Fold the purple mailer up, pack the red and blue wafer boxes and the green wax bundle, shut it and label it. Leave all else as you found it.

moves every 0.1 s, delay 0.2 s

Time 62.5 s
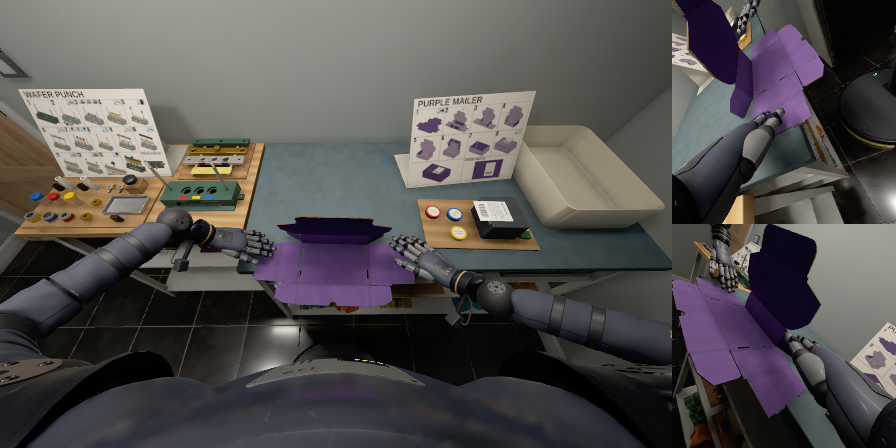C557 R551662311474594521442468575029t555604574i527643597m504653602r483645597l460623585e631578244 L422666326489599499402489483030t556396574i526356597m504346602r483356598l460378585e372592257 E500557

R500526497 Lm500502502
R500518499 L499506500
R500513499 L499507500m499502501
R500508500i500501499m501499502 L499507500m499502501
Ri500501499r500499501 Lm499502500
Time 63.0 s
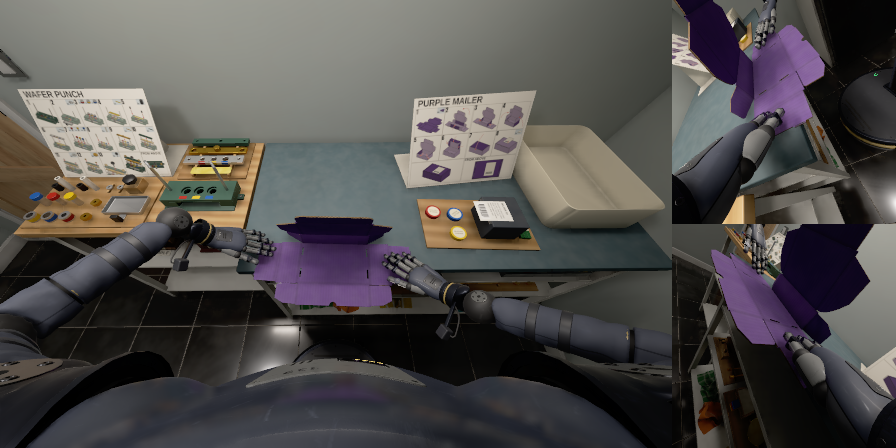C557 R551677307481596520433473569031t555604574i527645596m503655599r482646596l460623585e626587245 L422666326490599500402490483029t556396574i526356597m505347603r483356598l460378585e373592258 E500557

Rm501496505 Lm499501499
Ri500499501m501497503 Lm499501499
R501503501i500498502m501497504r500497503 Lm499502500
R502503510498498499500i500499501m501495506r500497503 L501503501498498503500m498504503
R503503519498496499500i500498502m501494507r500497503 L501503502498496503500m498504505
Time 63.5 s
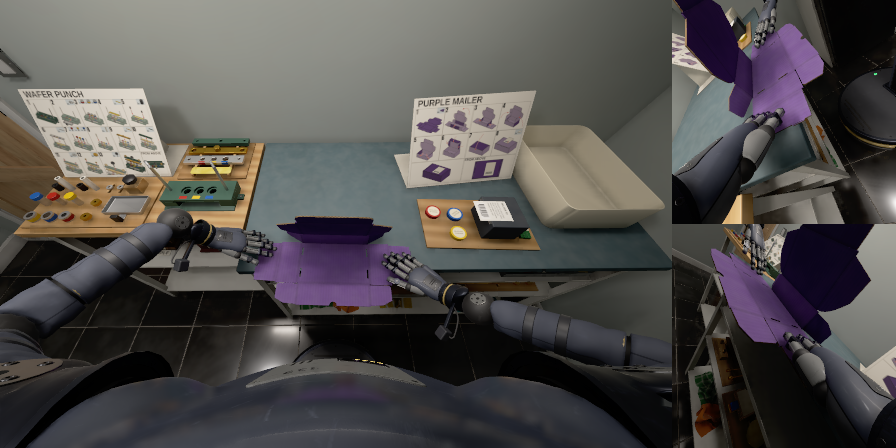C557 R551677308481596521434472569032t555604574i527646594m504656598r482646596l460623585e626589244 L421667326489599499402489483031t556396574i526356597m505344598r483355598l460378585e373592257 E500557

R503504517i499497503m500494507r499497503
R503504508i499497503m500495506r499497504 L499503502499498502500m498504506
R502504501i499497502m499494506r499497504 Li501500500m498505506r499500500
Ri499497503 Lm498505507
Ri499497503m499494506r499498502 L500503501m497505507
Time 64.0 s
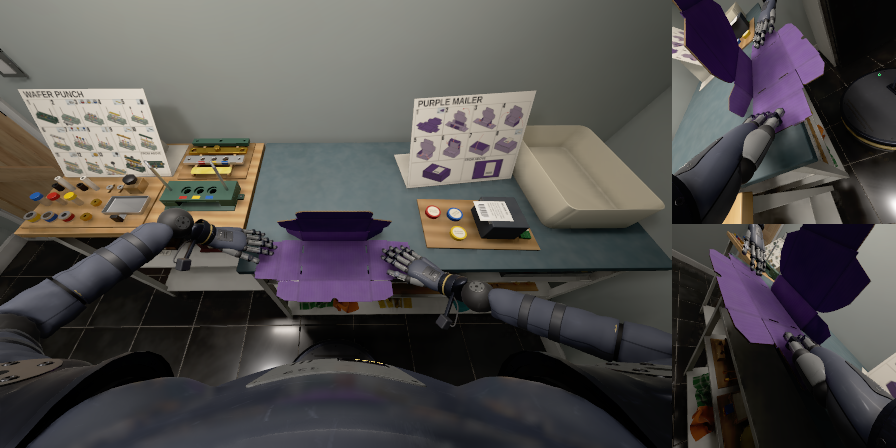C557 R551677313480596520431471566030t555604574i527643596m505655601r483645598l460623585e625589248 L421667327489599498403489480031t556396574i527356597m505344598r483355597l460378585e373593258 E500557

R501500500 L501498501m497506508
R500494500i500497503m499494506 L502491500i499500500
R500484500m499494506 L502481501
R499474500i501502499m500497504r501501499 L502472499500500502500m499504504
R488467496500506500500i500503498m500502499r501502498 L512473489503502499500m501498498
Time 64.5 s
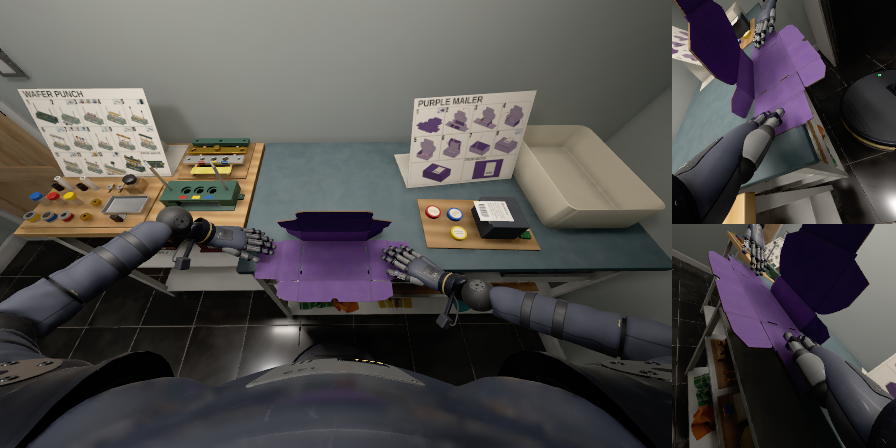C557 R550673313481596519431473567025t555604574i526640599m504649606r482643600l460623585e627584250 L422663326488599498403488479028t556396574i527356597m502350605r482355597l460378585e372591257 E500557

R474464490502514500500m500505495e503488509 L525480479507505496500m502497497
R469466484505516502500i500501499 L533487475510507495500m502496496
R469471482508515505500 L536491477510507496500
R472480482510513508500 L539492481509507498500
R476486483511512510500 L541490486509507499500
